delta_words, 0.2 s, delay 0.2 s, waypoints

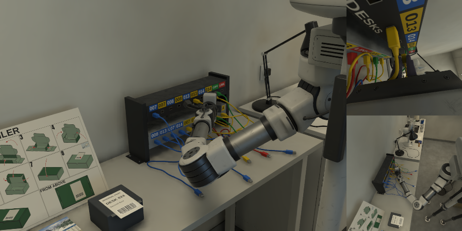R 146 513 1427, 23 0 97, 1 -100 0, 12. Camera 1457, -1 38 93, 100 3 0

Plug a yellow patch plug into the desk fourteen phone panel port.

R left 2 away 2 tipright 1 close 12
